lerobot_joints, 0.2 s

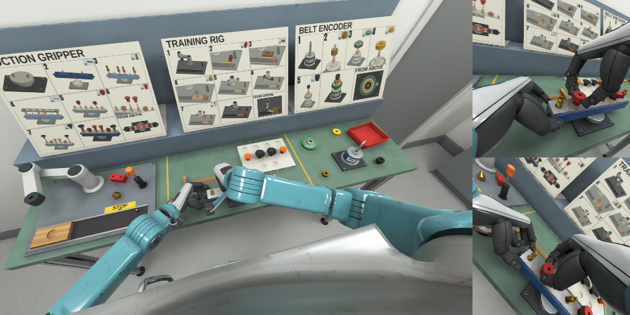R joints 28 23 -63 121 2 -90 58, 367 -46 85, 0 1 -100, 99 16 0, 20, tips 15 30 124, 21 65 125, 4 64 125. L joints 5 28 -45 107 17 -27 68, 367 4 45, 0 -79 -62, -100 -1 0, 17, tips 15 -26 124, 14 -69 125, 6 -45 63. Torso joints 418. Base. Head -14 54. Camera 106 -18 615, 56 -14 -81, -25 -97 0
{"right_j1.pos": 27.8, "right_j2.pos": 22.8, "right_j3.pos": -63.0, "right_j4.pos": 121.0, "right_j5.pos": 1.8, "right_j6.pos": -90.0, "right_j7.pos": 58.3, "right_grip.pos": 20, "right_thumb_x.pos": 14.9, "right_thumb_y.pos": 30.1, "right_thumb_z.pos": 124.0, "right_index_x.pos": 21.4, "right_index_y.pos": 65.2, "right_index_z.pos": 124.5, "right_middle_x.pos": 4.2, "right_middle_y.pos": 64.0, "right_middle_z.pos": 124.7, "left_j1.pos": 4.8, "left_j2.pos": 27.9, "left_j3.pos": -45.3, "left_j4.pos": 106.8, "left_j5.pos": 17.4, "left_j6.pos": -27.2, "left_j7.pos": 68.4, "left_grip.pos": 17, "left_thumb_x.pos": 15.0, "left_thumb_y.pos": -25.5, "left_thumb_z.pos": 123.9, "left_index_x.pos": 14.4, "left_index_y.pos": -69.5, "left_index_z.pos": 125.2, "left_middle_x.pos": 6.4, "left_middle_y.pos": -44.8, "left_middle_z.pos": 62.7, "t1.pos": 418.2, "forward.pos": 0.0, "left.pos": 0.0, "turn_left.pos": 0.0, "pan.pos": -14.3, "tilt.pos": 54.4}

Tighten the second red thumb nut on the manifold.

{"right_j1.pos": 25.5, "right_j2.pos": 13.8, "right_j3.pos": -62.6, "right_j4.pos": 116.4, "right_j5.pos": -9.7, "right_j6.pos": -104.5, "right_j7.pos": 72.1, "right_grip.pos": 4, "right_thumb_x.pos": 17.5, "right_thumb_y.pos": 47.2, "right_thumb_z.pos": 118.9, "right_index_x.pos": 20.4, "right_index_y.pos": 55.2, "right_index_z.pos": 121.6, "right_middle_x.pos": 4.7, "right_middle_y.pos": 58.8, "right_middle_z.pos": 122.2, "left_j1.pos": 4.8, "left_j2.pos": 27.9, "left_j3.pos": -45.4, "left_j4.pos": 106.7, "left_j5.pos": 17.5, "left_j6.pos": -27.1, "left_j7.pos": 68.4, "left_grip.pos": 1, "left_thumb_x.pos": 18.5, "left_thumb_y.pos": -60.5, "left_thumb_z.pos": 109.8, "left_index_x.pos": 21.0, "left_index_y.pos": -33.1, "left_index_z.pos": 109.4, "left_middle_x.pos": 6.4, "left_middle_y.pos": -44.9, "left_middle_z.pos": 62.7, "t1.pos": 418.9, "forward.pos": 0.1, "left.pos": 0.0, "turn_left.pos": 0.0, "pan.pos": -14.4, "tilt.pos": 54.4}
